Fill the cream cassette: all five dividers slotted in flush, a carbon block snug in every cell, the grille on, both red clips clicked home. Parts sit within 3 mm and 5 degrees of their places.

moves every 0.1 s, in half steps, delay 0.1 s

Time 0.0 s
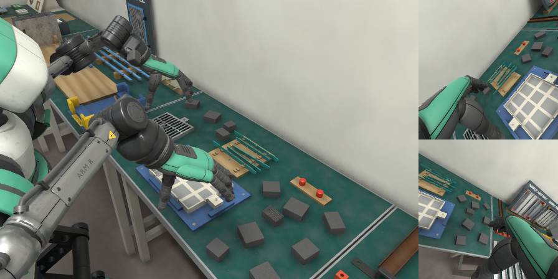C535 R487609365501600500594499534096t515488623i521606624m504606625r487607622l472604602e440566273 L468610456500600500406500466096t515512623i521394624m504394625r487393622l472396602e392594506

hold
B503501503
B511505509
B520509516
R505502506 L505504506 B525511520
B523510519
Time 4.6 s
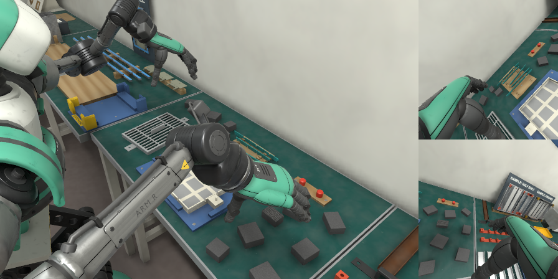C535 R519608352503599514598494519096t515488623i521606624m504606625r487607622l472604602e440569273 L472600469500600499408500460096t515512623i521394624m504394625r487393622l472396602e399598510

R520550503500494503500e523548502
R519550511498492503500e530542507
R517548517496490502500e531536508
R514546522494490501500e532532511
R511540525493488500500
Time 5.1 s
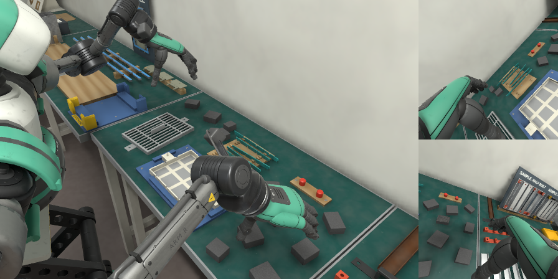C535 R524620353500599513597497525096t515488623i521606624m504606625r487607622l472604602e446581274 L472600469500600499408500460096t515512623i521394624m504394625r487393622l472396602e399598510

R510538524491488499500
R510532524491488499500
R506528522491488499500e528514516
R506522519491490499500e525506513
R507516515492492497500e519498511
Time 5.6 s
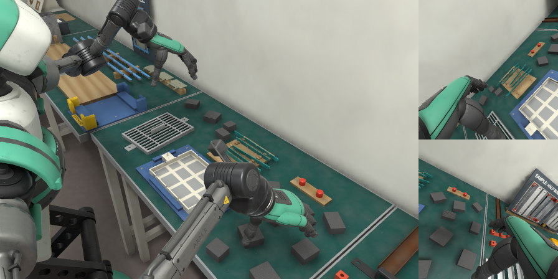C535 R526629359499600506594499535096t515488623i521606624m504606625r487607622l472604602e454587278 L472600469500600499408500460096t515512623i521394624m504394625r487393622l472396602e399598510

R503514512492492497500e517496510
R503510510494494498500e512496507
R502506507496496499500e508498503
hold
R500500500
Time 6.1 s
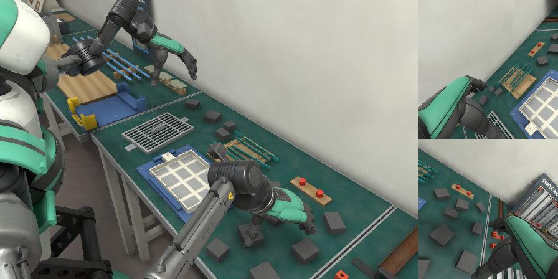C535 R527632362501600500592499540096t515488623i521606624m504606625r487607622l472604602e458587280 L472600469500600499408500460096t515512623i521394624m504394625r487393622l472396602e398598510

hold
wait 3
Lr500502501
Li501500500m501500500r500525500l501510505
Li502500500m502500500r501555484l504540505
Lr502561458l507563484
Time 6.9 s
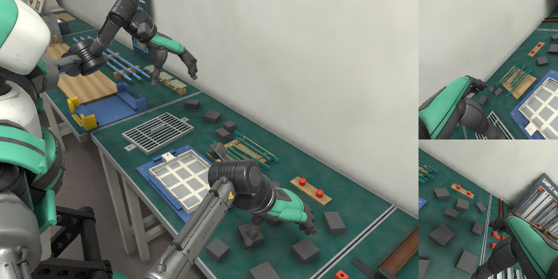C535 R527632362501600500592499540096t515488623i521606624m504606625r487607622l472604602e458587280 L472600469500600499408500460096t515512623i521394624m504394625r488399623l472397603e398598510

Li502500500r502540445l506553458
Lr501514460l502526457
Ll501504471
Lr501500496
L502504501t500497501i500506501m500503500l501500495
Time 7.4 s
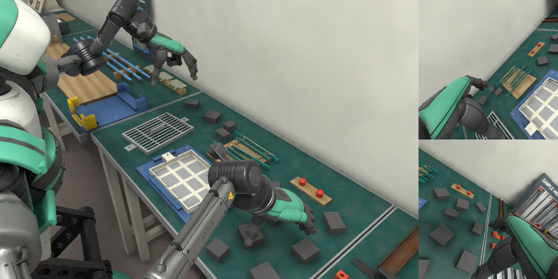C535 R527632362501600500592499540096t515488623i521606624m504606625r487607622l472604602e458587280 L472600469500600499408500460096t515512623i524395624m506394625r489460567l478461565e398598510

L510520503500498500500t500491501i500512501m500509500e492498504
L522538506500496500500t500489501i500514501m500512500e488498506
L536558512501494498500t500489500i500512500m500512500e490508503
L547574514501492496500t500489500i500511500m500512500
L555592516501488496500t500487500i500511500m500512500
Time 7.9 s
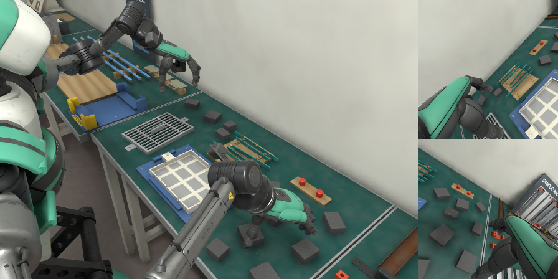C535 R527632361501600500592499540096t515488623i521606624m504606625r487607622l472604602e458587280 L476607471500600500409500458079t515501624i524409626m506405625r491460566l479461560e397598510

L561602518501484496500t500486500i500511500m500512500
L566608518501484496500t500488500i500511500m500512500
L566608518502484494500t500489500i500512500m500512500
L561604518504484495500t500490500i500513500m500512500
L555596516504486495500t500491500i500512500m500512500
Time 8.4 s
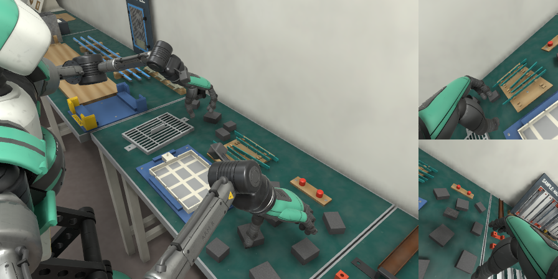C535 R527632362501600500592499540096t515488623i521606624m504606625r487607622l472604602e458587280 L491633475503600501415503447043t515483624i524426626m506424625r491460566l479461560e400609507

L545584513502490497500t500491500i500506500m500511500
L535570510501492496500t500490500i500504500m500505500
L522556506t500500499i500503500
L510544503t501485495i499510497m500508496r500500498l500499498
L504524501501498498500t500499500i500501500m500502500r499500500l500500499
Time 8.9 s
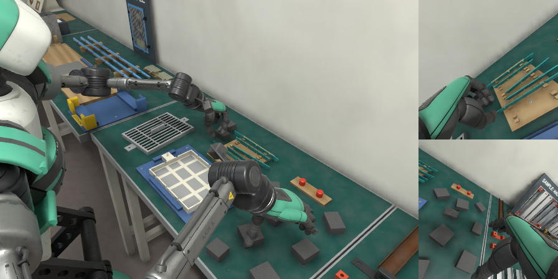C535 R527632362501600500592499540096t515488623i521606624m504606625r487607622l472604602e458587280 L501653478505600503420506440018t515470624i524438626m506437625r491460566l479461560e403617501

Lt501491498i499504498m500504498r500500499l500500499
Lt502481493i498508496m500508496r500500498l500500498
Lt499502501i500497500m500498501r500500501l500500501
Lt500500501i500499501m500500501r499500500l501500500
Lt499512505i501493503m500493504r500500502l500500502
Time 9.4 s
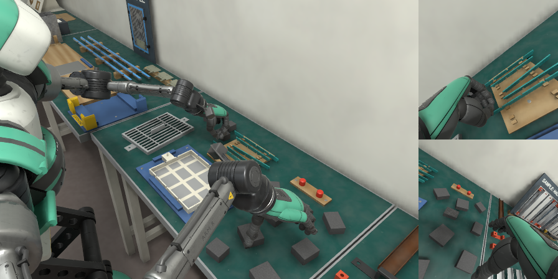C535 R527632361501600500592499540096t515488623i521606624m504606625r487607622l472604602e458587280 L502656478505600504421506440000t516456620i522446623m506445622r490460564l478461558e403618501

L499502502t500507502
L497512500500502500500
L494522501502502501500
L496528499
L497526500
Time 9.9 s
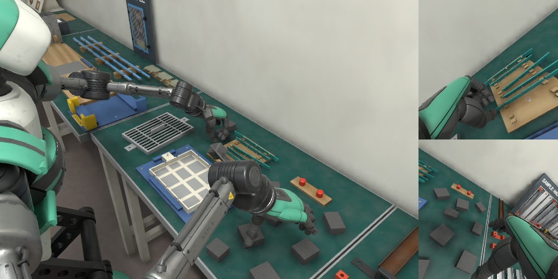C535 R527632362501600500592499540096t515488623i521606624m504606625r487607622l472604602e458587280 L501659478505600504420507440014t515468624i523439626m506438626r490460566l478461560e403619501

L500520500
L500512500
L500506500
hold
L500500500
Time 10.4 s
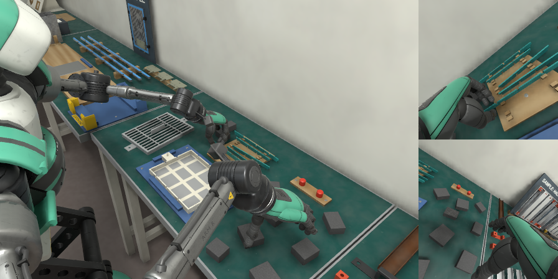C535 R527632362501600500592499540096t515488623i521606624m504606625r487607622l472604602e458587280 L501663479505600504420507440015t515468624i523439626m506438626r490460566l478461560e402620500

hold
Li500502500m500501500
Lt500495500i500506500m500505500
hold
Li500507499m500506499
Lt500496500i500507499m500506499
Lt500496500m500505500
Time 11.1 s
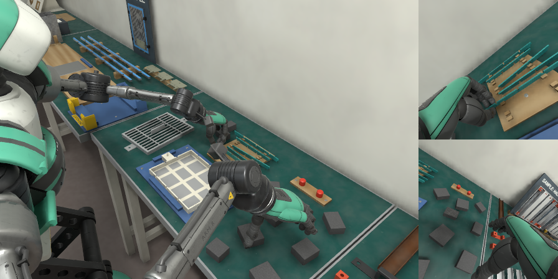C535 R527632362501600500592499540096t515488623i521606624m504606625r487607622l472604602e458587280 L501663479505600504420507440005t515464624i523445626m506443625r490460566l478461560e402620500

Lt499498500i501500500m500504500
Lt500497498i499501499m500500499r500500499l501500499
Lt500492497i499503498m500501498r500500497l501500498
Lt501490496i498505498m500502498l501500497
Lt501492497r500500497
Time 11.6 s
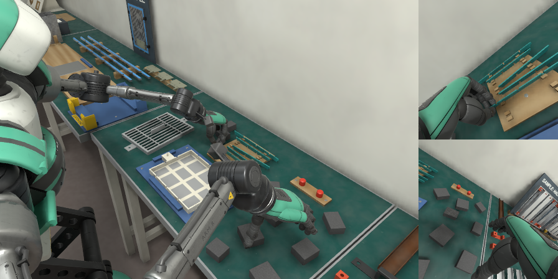C535 R527632362501600500592499540096t515488623i521606624m504606625r487607622l472604602e458587280 L501663479505600504420507440000t515462624i524447625m506447625r490460565l479461559e402620500

L498488499r500500497l501500497
L498468499t501493498m500503498r500500497
L490448493i499506498r500500497l501500498
L477436484r500500497l500500498
L450442463498500499500e484482515
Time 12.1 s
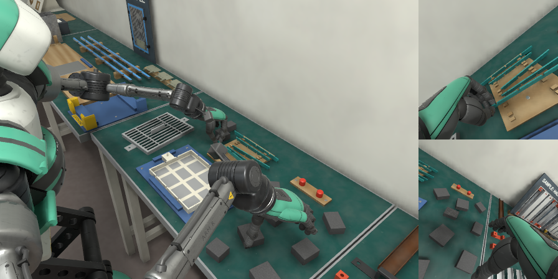C535 R527632362500600500592500540096t515488623i521606624m504606625r487607622l472604602e458587280 L501658478505600504420507440000t515461624i523447625m506447624r491460561l480461555e402619501

L422462443497500498500i499504498r500499497l500500498e470490518
L406484432e464502516
L406500432496500499500
L419508441r499499499l500499499
L432518451497500500500
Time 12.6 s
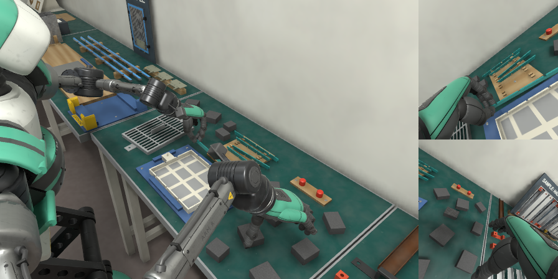C535 R527632362500600500592500540096t515488623i521606624m504606625r487607622l472604602e458587280 L483649465508600502420507440000t515461624i523448625m506447624r491459557l479461553e396618504

L452526465
L473532480m499503499r500499499l500499499
L489526492
hold
hold
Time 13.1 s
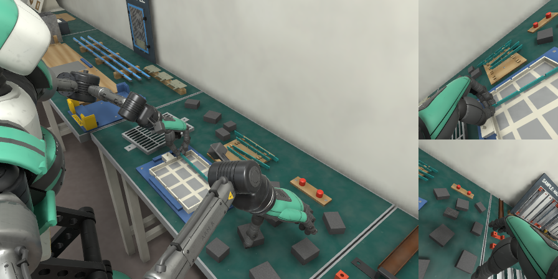C535 R527632362501600500592499540096t515488623i521606624m504606625r487607622l472604602e458587280 L472655457508600501420507440000t515461624i523447625m506447624r490458556l478459551e391621504

hold
L501502498502498497500
L501504496505498494500
L501506496506496492500
L501506496507496490500
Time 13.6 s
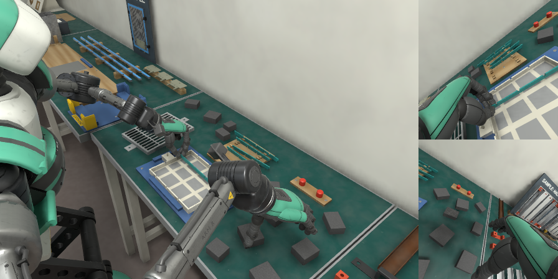C535 R527632362501600500592499540096t515488623i521606624m504606625r487607622l472604602e458587280 L472656456509600503421509440000t515461624i523447625m506447624r490458556l478459551e391622503

L500504497
hold
hold
L497500500504500495500
L497502500507500490500
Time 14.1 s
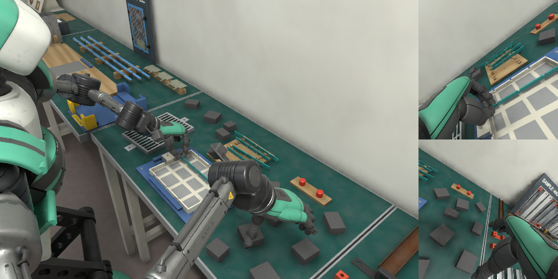C535 R527632362501600500592499540096t515488623i521606624m504606625r487607622l472604602e458587280 L472657456513599506422514439000t515461624i523447625m506447624r490458556l478459551e392623503

L496502499508498489500
L496502499508498489500
L497502498508500489500e496498502
L497502498508500489500
hold
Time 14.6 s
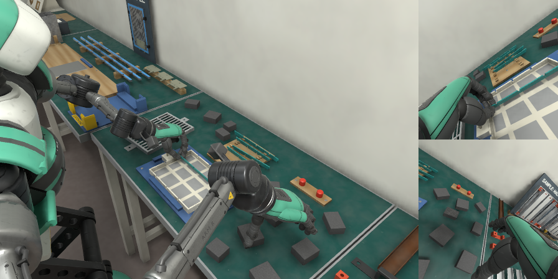C535 R527632361501600500592499540096t515488623i521606624m504606625r487607622l472604602e458587280 L472657456522597513424525440000t515461624i523447625m506447624r490458556l478459551e390624503

L498500499502500497500
hold
hold
hold
L500500500498500503500
L500500500494500508500
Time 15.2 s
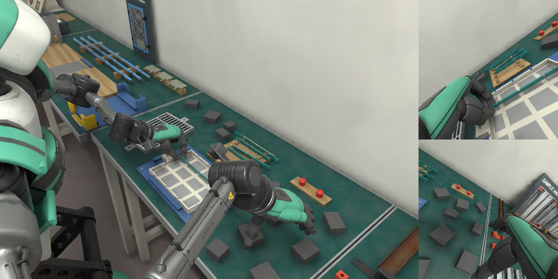C535 R527632362501600500592500540096t515488623i521606624m504606625r487607622l472604602e458587280 L472657456526595515425530440000t515461624i523447625m506447624r490458556l478459551e390624503

L500500500493500510500
L500502500494502508500
L502504501496502505500
L502508501
L500510500
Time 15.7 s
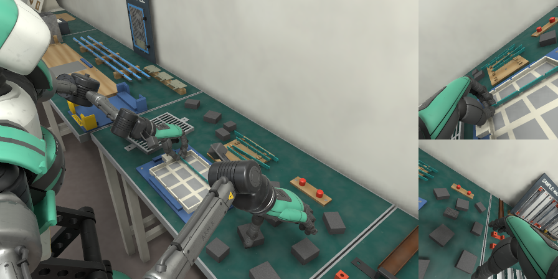C535 R527632362501600500592499540096t515488623i521606624m504606625r487607622l472604602e458587280 L472658456520597511423522440000t515461624i523447625m506447624r490458556l478459551e390623503

L498510499
L500510500
L500510500
L500510500
L498510499
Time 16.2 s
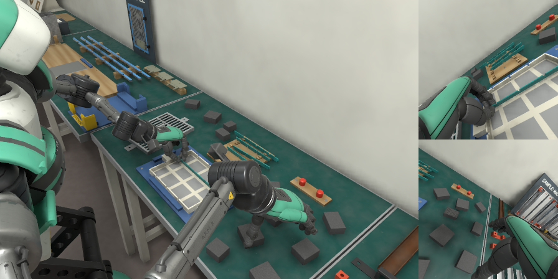C535 R527632362501600500592499540096t515488623i521606624m504606625r487607622l472604602e458587280 L472661456519597511423522440000t515461624i523447625m506447624r490458556l478459551e390624502

hold
hold
L500500500
hold
hold
